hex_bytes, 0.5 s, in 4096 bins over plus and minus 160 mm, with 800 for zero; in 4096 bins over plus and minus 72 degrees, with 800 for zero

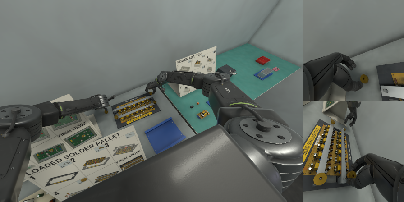R -4 621 498, 0 100 0, -99 0 15, 18, tips 12 24 104, 20 53 105, 6 56 105, -9 36 47, -18 35 42. L -347 634 369, 0 100 0, 84 0 -54, 42, tips 13 -12 105, 20 -67 105, 5 -67 106, -8 -34 55, -18 -33 50. Base. Camera 1498, 0 83 56, 100 0 0

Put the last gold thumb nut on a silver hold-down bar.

7FA800803800800800F918008008008008008008008008008008008008008008007FE8109AC80080080081780080080080080F800800800800800800800800800800800800800
